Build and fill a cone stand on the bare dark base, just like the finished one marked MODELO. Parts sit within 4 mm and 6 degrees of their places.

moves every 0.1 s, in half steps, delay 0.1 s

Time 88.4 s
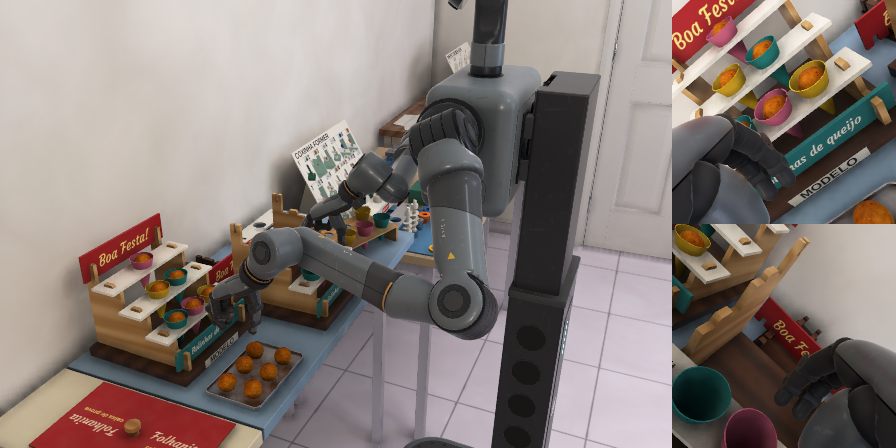C525 R497672601499600502404498529055t516511623i527583624m506583624r487540567e564631676 L454682525500600500591500459046t516485624i526422625m506422624r487460567e553638470

R540474598e585446576
R538482597499498498500e593440567
R529490579e586456547
R520494559498498501500e595514505
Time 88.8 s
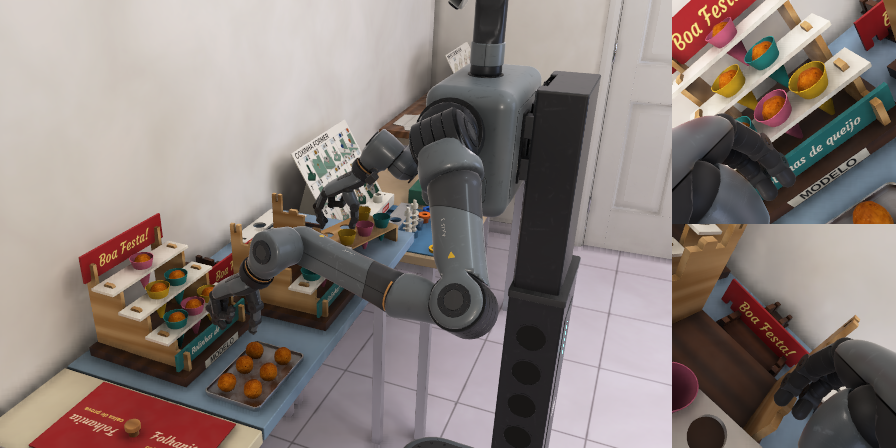C525 R505667621499600502404499528056t516511623i527583624m506583624r487540567e583620690 L454681525500600500591500459046t516485624i526422625m506422624r487460567e553638470

R515498550e612576462
R517500555e619600429
R524504574e627592408
R528508594502500499500e621560414
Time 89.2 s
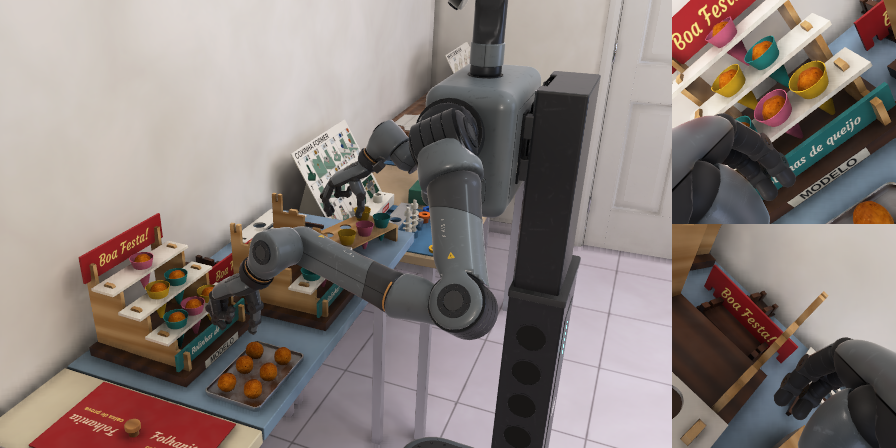C525 R509666633499600500404499526056t516511623i527583624m506583624r487540567e608637677 L454681525500600500591500459046t516485624i526422625m506422624r487460567e553638470

R530514606e601508455
R528518607500500500500e578468494
R526522605
R523526604500498500500
